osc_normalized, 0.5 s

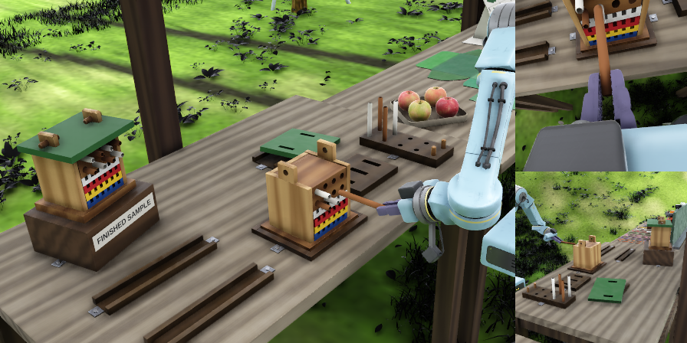R 260 485 136, 90 0 -44, 1 -100 0, 11. Base. Camera -295 1334 771, 64 -60 -47, -71 -70 -8

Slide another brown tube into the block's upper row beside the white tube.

[0.101, 0.001, 0.003, 0.000, 0.000, 0.000, 0.77, 0.000, 0.000, 0.000]
